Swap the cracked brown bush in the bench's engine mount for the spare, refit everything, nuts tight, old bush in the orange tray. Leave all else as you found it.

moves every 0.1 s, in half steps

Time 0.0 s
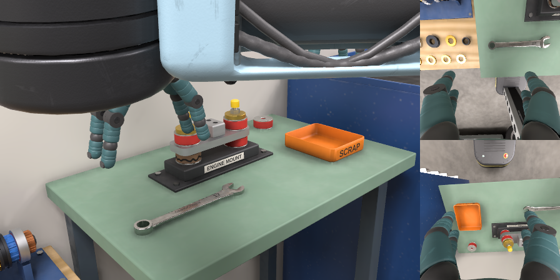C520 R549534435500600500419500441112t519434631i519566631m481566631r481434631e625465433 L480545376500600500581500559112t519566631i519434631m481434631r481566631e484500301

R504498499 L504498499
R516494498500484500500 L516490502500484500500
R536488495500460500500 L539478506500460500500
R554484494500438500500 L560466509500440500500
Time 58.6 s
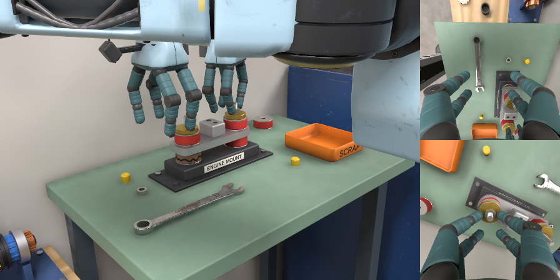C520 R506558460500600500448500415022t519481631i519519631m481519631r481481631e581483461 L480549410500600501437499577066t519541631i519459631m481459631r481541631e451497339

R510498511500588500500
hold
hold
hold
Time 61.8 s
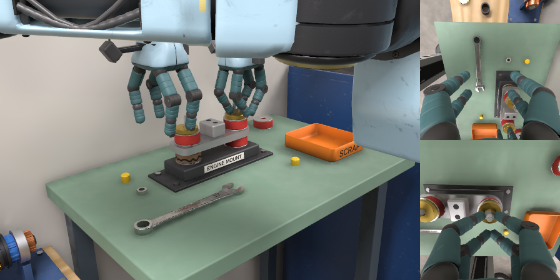C520 R514559454500600500568500573013t519485630i519514630m481507630r481495630e588489466 L480549410500600501437499577066t519541631i519459631m481459631r481541631e451497339

R514500516500364498500e511506504
R509500519500364498500
R505500520500364500500
R501500520500364500500
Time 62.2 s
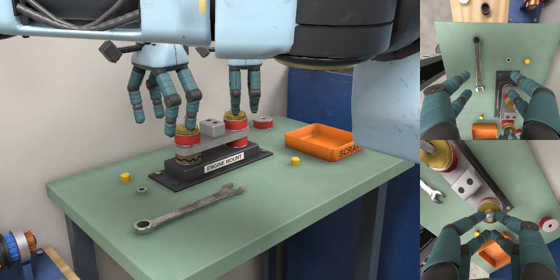C520 R515559458500600500490500600013t519485630i519514630m481507630r481495630e590491467 L480549410500600501437499577066t519541631i519459631m481459631r481541631e451498339

R497500519500364500500
R492500517500364500500
R488500516500364500500e483508496
R486500512500364500500
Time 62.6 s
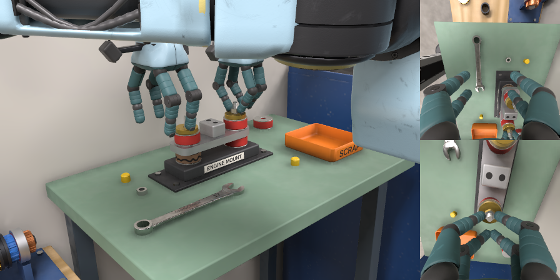C520 R513559461500600500419500558013t519485630i519514630m481507630r481495630e589493467 L480549410500600501437499577066t519541631i519459631m481459631r481541631e451498339

R483500509500372500500
R488500504502410500500
hold
hold
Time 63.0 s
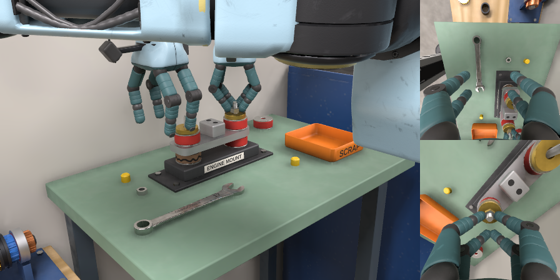C520 R511559462500600500401500513013t519485630i519514630m481507630r481495630e587494467 L480549410500600501437499577066t519541631i519459631m481459631r481541631e451497339

R502500500500498500500
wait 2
R504498499500502500500t500503499i500494498m500495498r500505498
R504494499500510500500t500501499i500498499m500498499r500502499
R510494497500548500500t500499500i500501500m500501500r500499500
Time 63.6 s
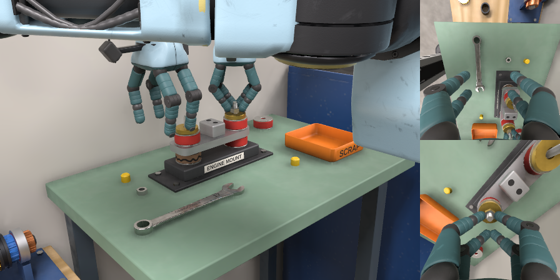C520 R511559462500600500401500513013t519485630i519515630m481507631r481494631e587494467 L480549410500600501437499577066t519541631i519459631m481459631r481541631e451497339

R517496493500592500500t500497500i500503500m500503500r500497500
R521498489500620500500t500495500i500505500m500505500r500495500
R520498485500630500500t500496500e512486502
R516498484500632500500t500500501
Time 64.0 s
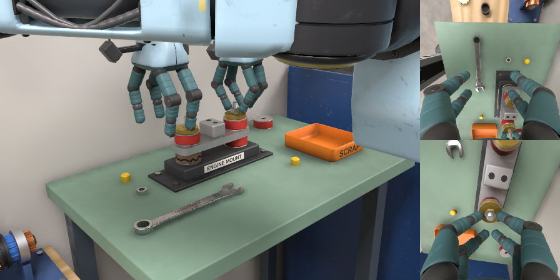C520 R514558460500600500429500571022t519481630i519519630m481511631r481490631e589493467 L480549410500600501437499577066t519541631i519459631m481459631r481541631e451497339

R511498480500634500500t500502500i500501500m500506500r500494500
R507500479500634500500t500501500i500499500m500507500r500492500
R503500477500634500500
R499500478500634500500e491490495
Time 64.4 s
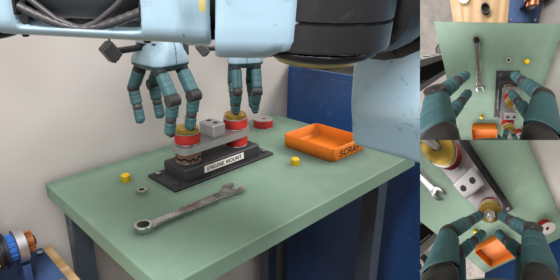C520 R515558457500600500505500600021t519482630i519519630m481517631r481484631e590491467 L480549410500600501437499577066t519541631i519459631m481459631r481541631e451497339

R495498479500632500500e489486494
R491498481500632500500e480486491
R489498483500634500500r500499500
R486500486500634500500
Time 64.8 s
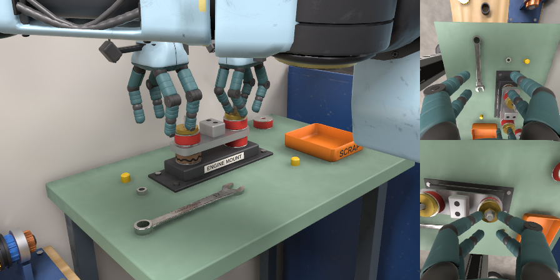C520 R513558454500600500577500563021t519481630i519519630m481519631r481482631e588488466 L480549410500600501437499577066t519541631i519459631m481459631r481541631e451497339

R482498490502634500500
R481498495502632500500
R482498499500632500500
R482500505500634502500e480490489
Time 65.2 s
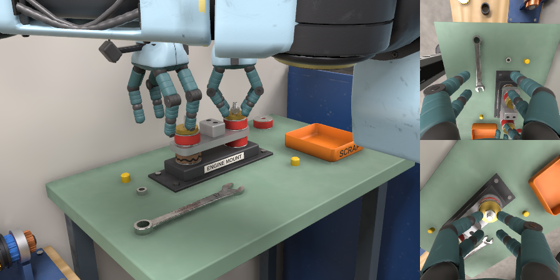C520 R510558453500600500599500485021t519481630i519519630m481519631r481481631e584487464 L480549410500600501437499577066t519541631i519459631m481459631r481541631e451497339

R483500509500634502500e482488488
R486498512500634500500e480486487
R488498514500632500500e480492489
R492498517500632500500
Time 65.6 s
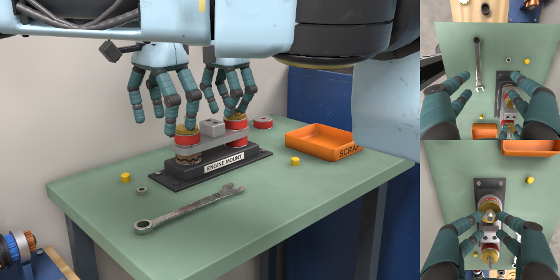C520 R507558454500600500564500423021t519481630i519519630m481519631r481481631e581485462 L480549410500600501437499577066t519541631i519459631m481459631r481541631e451497339

R495498519500632500500
R501498520500632500500
R505500520502634500500
R509500519502634500500
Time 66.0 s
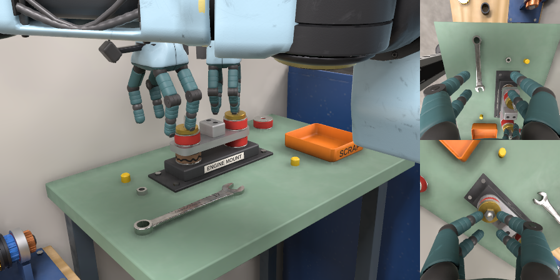C520 R506558458500600500476500403021t519481630i519519630m481519631r481481631e580483461 L480549410500600501437499577066t519541631i519459631m481459631r481541631e451497339

R512500516500626500500
R510498511500586502500
R507498505500542502500
R504498501500512500500
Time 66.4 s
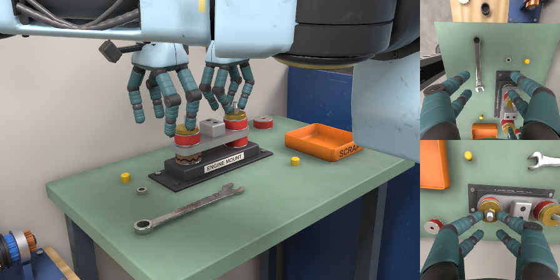C520 R507558461500600500426500432021t519481630i519519630m481519631r481481631e581481461 L480549410500600501437499577066t519541631i519459631m481459631r481541631e451497339

hold
hold
R501500496500488500500t500504500i500497500m500496500r500504500
R499500496500480500500
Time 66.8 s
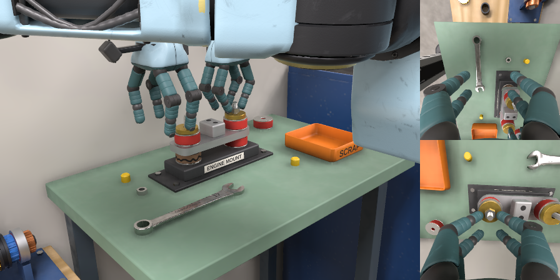C520 R507558461500600500427500432020t519482630i519518630m481518631r481481631e581481461 L480549410500600501437499577066t519541631i519459631m481459631r481541631e451497339

R499500496500480500500m500496500r500504500
Rt500504500i500497500m500496500r500504500
R502500498500494500500t500499500m500496500r500504500
R502502498500496500500i500501500m500496500r500504500
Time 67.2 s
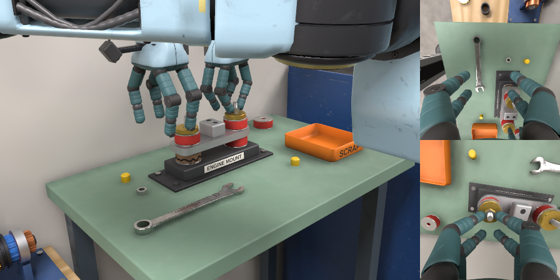C520 R507558460500600500433500426014t519485631i519516631m481513631r481486631e581482461 L480549410500600501437499577066t519541631i519459631m481459631r481541631e451497339

R502502498500496500500t500498500m500496500r500504500
R502502498500496502500i500502500m500496500r500504500
R502500498500496502500m500496500r500504500
R502500498500492500500m500496500r500504500
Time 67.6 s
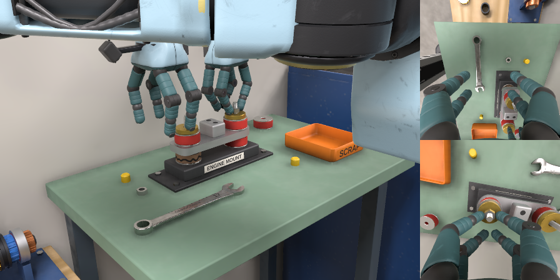C520 R507559460500600500435500424018t519483631i519517631m481509631r481491631e581482461 L480549410500600501437499577066t519541631i519459631m481459631r481541631e451497339

R501500496500476500500m500496500r500504500
R499500494500454500500i500499500m500499500r500501500
R496500488500420500500t500504499i500494499m500495498r500505498e494508499
R495500482500392500500t500506498i500492497m500493496r500508496e490508497
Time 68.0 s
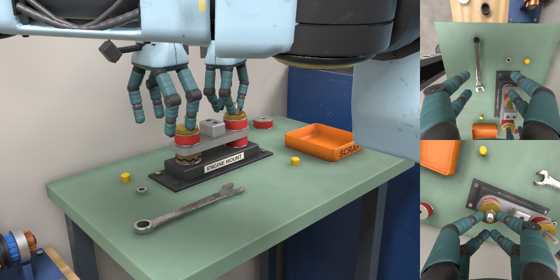C520 R506559459500600500457500409017t519484631i519517631m481507631r481493631e580483461 L480549410500600501437499577066t519541631i519459631m481459631r481541631e451497339

R499500478500372500500
R503500477500366500500i500493498m500493497
R509498476500364500500
R513498478500364500500
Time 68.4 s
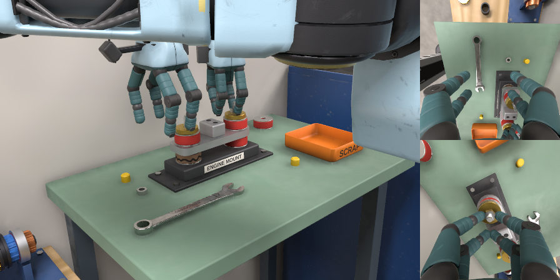C520 R506559456501600500537500407014t519485630i519515630m481506630r481494630e580485462 L480549410500600501437499577066t519541631i519459631m481459631r481541631e451497339

R515498482500364500500
R520500485500364500500
R523498489500364500500
R523500493498366500500e518508510
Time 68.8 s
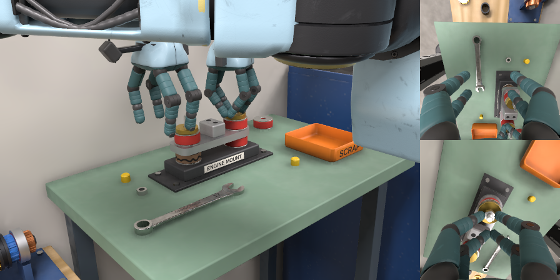C520 R509559453500600501594500466014t519485630i519515630m481506630r481494630e583487464 L480549410500600501437499577066t519541631i519459631m481459631r481541631e451497339

R524500499498366500500
R525498502500364500500
R523498507500364500500
R520500511500364500500
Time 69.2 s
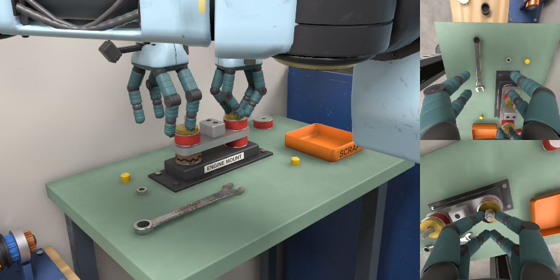C520 R513559453500600500588500548014t519485630i519515630m481506630r481494630e587489466 L480549410500600501437499577066t519541631i519459631m481459631r481541631e451498339

R516500514500364500500
R514500516500364500500e513508506
R509498519500364500500e511506504
R505498521500364500500e505510503
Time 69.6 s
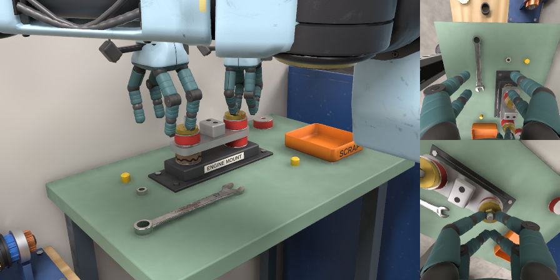C520 R515559456500600500522500598014t519485630i519515631m481506630r481494630e590490467 L480549410500600501437499577066t519541631i519459631m481459631r481541631e451497339

R501500520500364500500e500512502
R497500519500364500500
R490500518500364500500
R488498516500364500500
